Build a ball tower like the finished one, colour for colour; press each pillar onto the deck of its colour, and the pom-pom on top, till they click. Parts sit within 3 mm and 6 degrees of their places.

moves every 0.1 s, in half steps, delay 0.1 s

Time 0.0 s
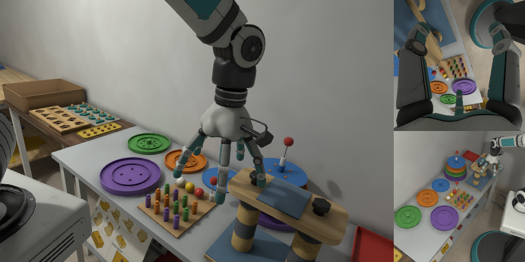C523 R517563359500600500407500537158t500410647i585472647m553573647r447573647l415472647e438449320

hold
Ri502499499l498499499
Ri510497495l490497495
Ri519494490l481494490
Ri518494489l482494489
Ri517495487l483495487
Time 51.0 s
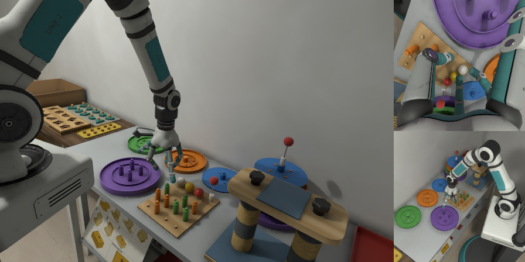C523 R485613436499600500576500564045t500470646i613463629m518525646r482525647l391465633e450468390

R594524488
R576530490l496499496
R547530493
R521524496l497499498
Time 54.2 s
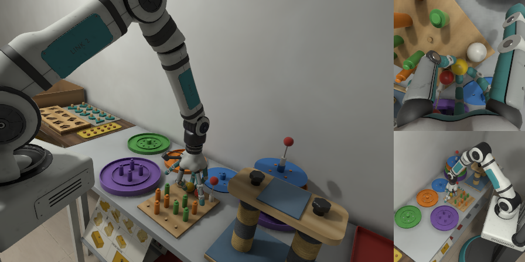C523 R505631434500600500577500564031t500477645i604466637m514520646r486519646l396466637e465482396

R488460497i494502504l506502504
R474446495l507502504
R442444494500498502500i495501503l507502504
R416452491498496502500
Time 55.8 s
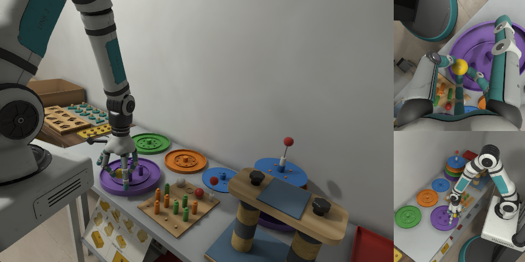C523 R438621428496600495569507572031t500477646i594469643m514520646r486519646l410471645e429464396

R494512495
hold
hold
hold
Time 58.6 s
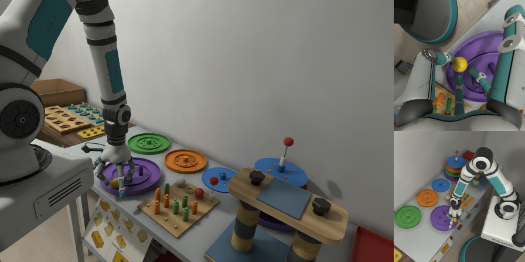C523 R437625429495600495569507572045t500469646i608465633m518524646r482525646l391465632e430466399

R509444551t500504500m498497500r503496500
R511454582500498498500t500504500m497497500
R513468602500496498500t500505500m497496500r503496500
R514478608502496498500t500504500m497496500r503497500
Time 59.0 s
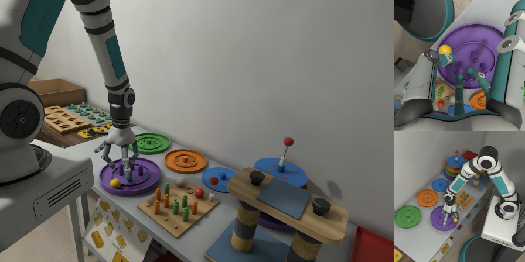C523 R439615445496600495568506573037t500473646i611464631m516522646r485521647l388464630e428464398

R514486608504496498500t500501500m500499500r501499500
R514490608502496498500t500504498i501500499m498497498r503496498l502500501
R514494608502496498500t500499500i502499498m499500500r500499500l500500499
R514498608504496498500t500502499m498498499r501498499l500499500
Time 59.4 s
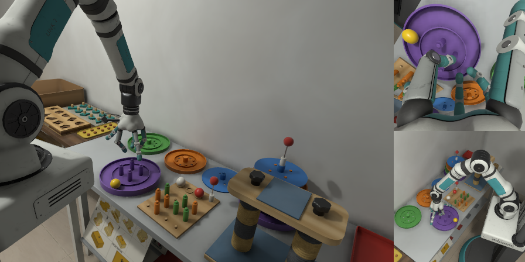C523 R443613469498600496566504575030t500477645i610464632m514519646r487518646l389464631e428472407

R514502608504496498500t500505498i499500500m497496498r503497498l503501503
R514504610504494498500t500508497i495502504m496494497r504495497l506502505
R514506610504494498500i493502506l506502505
R514508608504496498500t500502499i498501502l504502504
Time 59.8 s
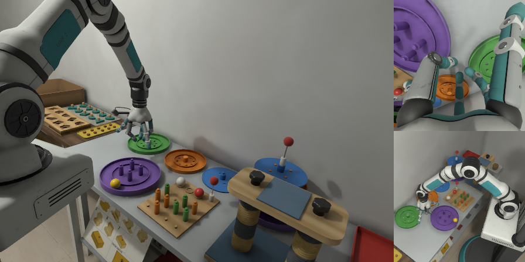C523 R445614490499600498563503577020t500482643i605466636m511515644r490515644l393465634e429481416

R517512606504496496500t500498501i503499498m501501501r499501501l500500501
R517518606t500494502i504499497m503504502r497504502l496499497
R514524598t500493503i504499497m505506503r495506503l495498496
R511528582t500494503i504499497
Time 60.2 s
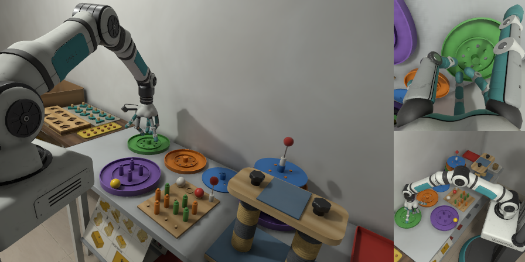C523 R449618516500600499562501579026t500478645i606465635m512517645r488517645l391465633e431506430

R506526553504498500500i504499496r497503502l496499496
R503520526i504499496r499502501
R503508508i506498494l496499496
R502500500i508497493
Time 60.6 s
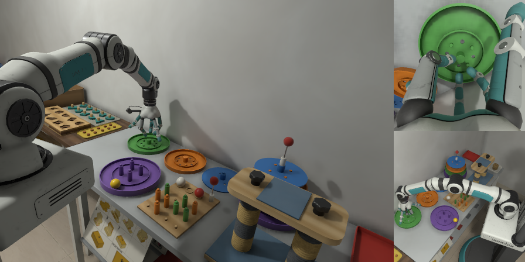C523 R450623524500600500561500579033t500475647i607465634m515520646r486520647l391465632e431518433

hold
Ri504499496
hold
Ri502499498
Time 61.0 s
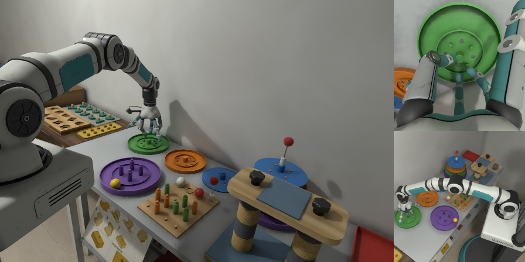C523 R450623524500600500561500579034t500475647i611464631m515520646r486520647l390464632e431517433

hold
Ri503499497
R500502498i501500499
R500520498
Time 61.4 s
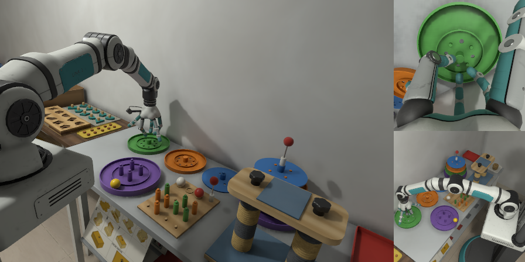C523 R450623525500600500561500579034t500475647i612464630m515520646r486520647l390464632e431518433

R498540498
R498542498i502499498
R500530498t500502500m499500501r501498500l497499497
R500518496500500500500t500506500m497497501r503496500
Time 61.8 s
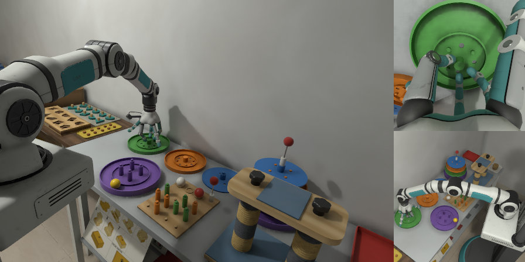C523 R450632525500600500561500579033t500475647i612463630m515520646r486520647l390464632e431524434

R500510496i501500499m497496500r503496500
Rt500506500m497495500r503495500
Rt500505500m497495500r503495500
Rt500504498i500500499m498497498r502497498l498499498
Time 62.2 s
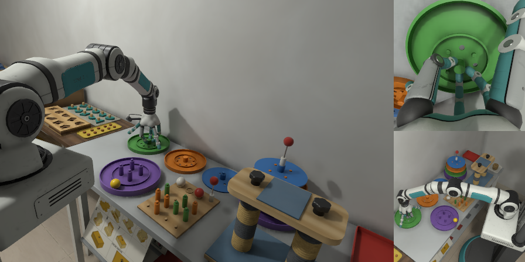C523 R450633525500600500561500579022t500482647i612464630m512516647r489515647l390464632e431525434

Rt500512492i499500501m493491493r507491493l500499500
Rt500520486i496501503m489485488r511486488l503501503
Rt500521486i494502505m489484488r511485488l506502505
Rt500522485i494502505m488483487r512484488l507503506
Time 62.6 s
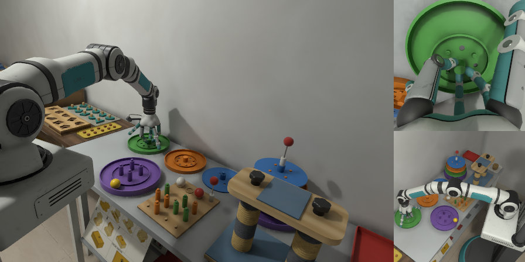C523 R450633525500600500561500579018t500484645i607465634m511515646r490514645l393465634e431525435

Rt500522485i494502505l506502505
Ri494502505m487483487l505502504
Ri496501503
hold
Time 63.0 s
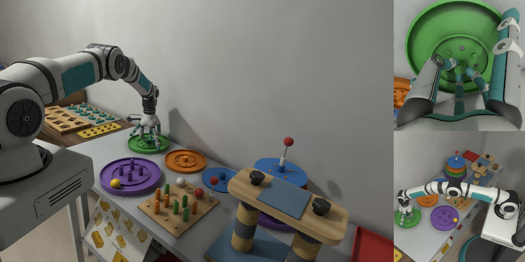C523 R450633525500600500561500579018t500484645i600467640m510515646r490514645l399467639e431525434

R500494496
hold
hold
R502496498
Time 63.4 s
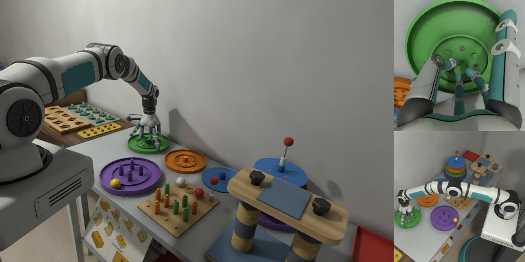C523 R450633524500600500561500579018t500484645i600467640m510515646r490514645l400468640e431525434

hold
R500492498
R500482496
R501466492
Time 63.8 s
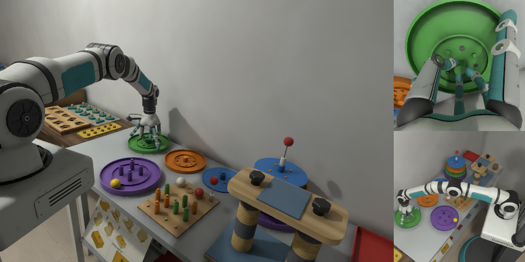C523 R450632524500600500561500579018t500484645i600467640m510515646r490514645l400468640e431524434

R501446486
R499432468
R498428443500502500500
R497436419m488482486l501500500
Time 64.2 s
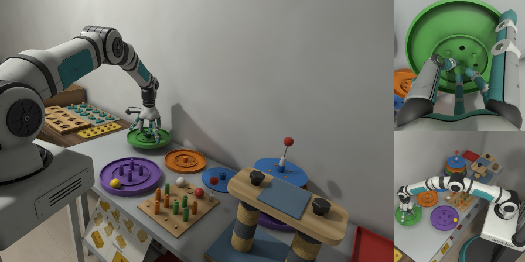C523 R449619518500600500561499579018t500484645i600467640m510515646r490514645l400468640e431507430

R496448407
R497458401498502500500
R497468397l504501502
R497476395l506502503
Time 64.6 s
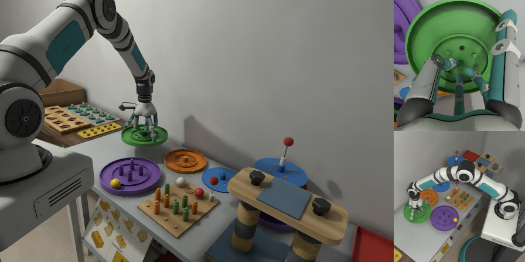C523 R448610497501600500562499578018t500484645i600467640m511514645r490514645l402468641e430485418

R497480395
R497484395500502500500l505502503
R495488395l505502502
R495494395498502500500
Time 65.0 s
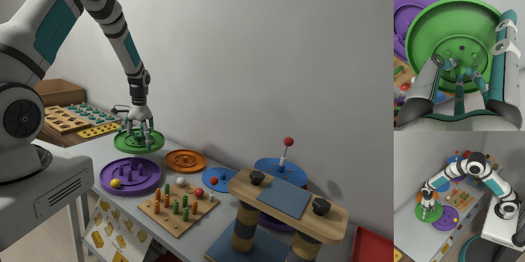C523 R447607475501600501563499578018t500484645i600467640m511514645r490514645l409471644e429471406

R497500395
R496510403498502502500
R497518415
R499520437
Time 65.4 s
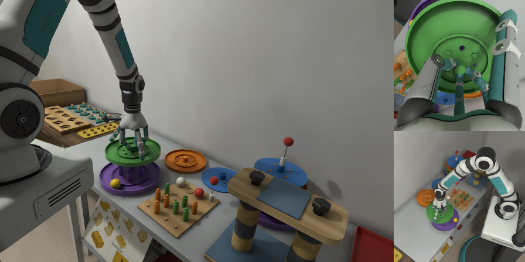C523 R446610454500600500564500577018t500484645i600467640m511514645r490514645l411471645e429464397

R500520464
R500514486
R500506496
hold
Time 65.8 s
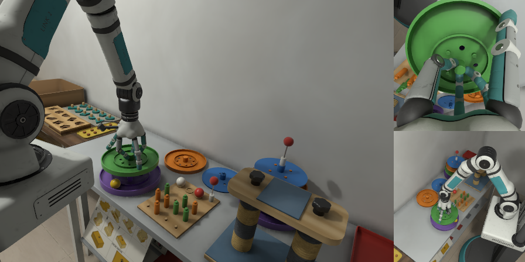C523 R445613450500600500564500577018t500484645i600467640m511514645r490514645l411471645e429465398

hold
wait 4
R502500498
hold
hold
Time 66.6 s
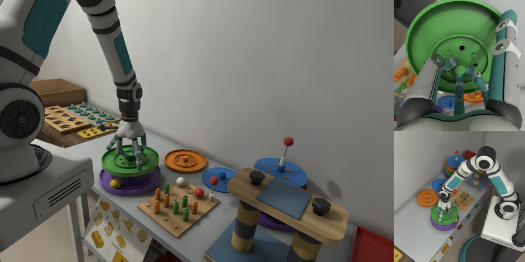C523 R446614450500600500564500577018t500484645i600467640m511514645r490514645l411471645e429465398

hold
R500508496
R498518496
R498520496
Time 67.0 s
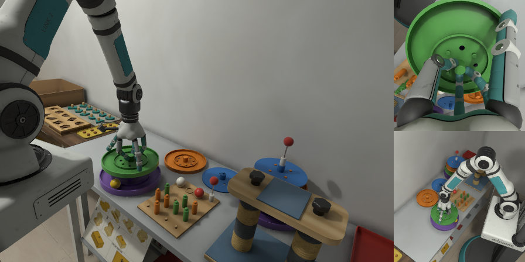C523 R445616450500600499564500577018t500484645i600467640m511514645r490514645l411471645e430466399

R500516498
R502512498
R502508498
hold
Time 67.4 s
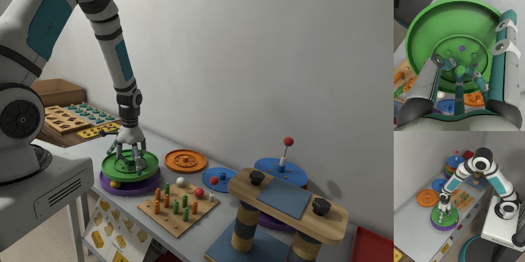C523 R445619450500600499564500577018t500484645i600467640m510514645r490514645l411471645e430468402

R500500498
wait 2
Rt500512494m493490494r506491495
R500498498t500501500m500499500r500499500
Rt500499500m500501500r500501500
hold
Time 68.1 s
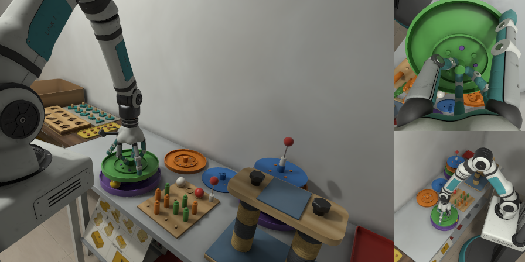C523 R445619450500600500564500577022t500481646i600467640m511516646r489515646l411471645e430468402

Rt500500499m500500499r500501499
R500498496t500499499i501500499m501501499l498499499
R500490496t500496500m503503500r498504500l497499499
R502478496t500496500i502499499m503504500r497504500
R511464489i505498497m502502500r498503500l496499498
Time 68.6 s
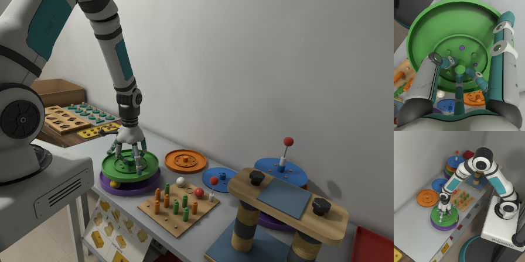C523 R445617450500600500564500577028t500478646i598468641m513518645r487518645l409470644e430467400

R522454478t500498501i505498496m501501501r499502501l488496493
R543456458i506499496r499501501l487496492
R563466440t500500501i511497490m500501501l482494487
R574478432t500504500m498498500r502497500
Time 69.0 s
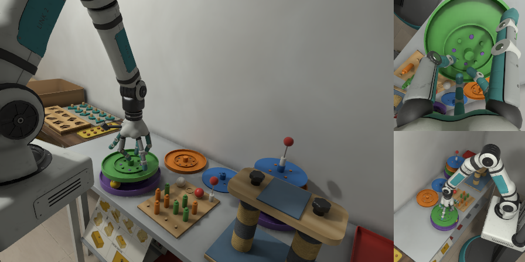C523 R454609442500600500564500577032t500476647i604466637m514520646r486520646l394466635e432461390

R576488428m497496500
R576496426500500498500r502496500l498499498
R578500426t500506497i504499496m497496498r503496498l501500500
R576506426t500501500i505498495m500499500r500499500l500500499
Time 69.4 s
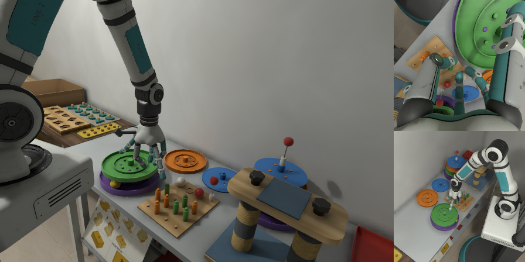C523 R470607426500600501564500577023t500481646i608465634m511516646r488516646l388464630e438459382

R576510426i504499496r500501500l499500499
R576516428t500497501m501501501
R574522432t500497501r499502501
R563532438m501501500
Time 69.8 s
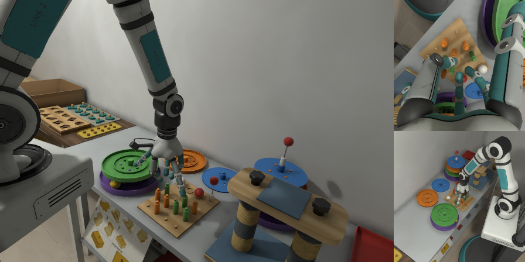C523 R486611411500600501564500577024t500480646i608465634m512516646r488517646l387463629e448460377

R550536451
R531532471t500499500
R514524485i504498497m500501500
R503514494
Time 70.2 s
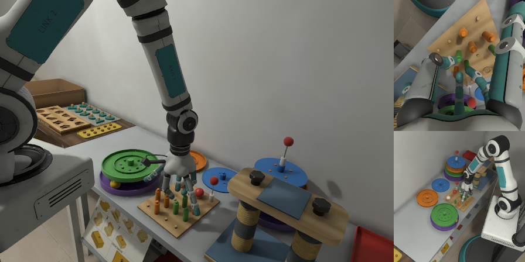C523 R494618404500600500564500577027t500479647i608465633m513517646r488517647l387463629e456464377

Ri504499496
Ri503499497
hold
hold
hold
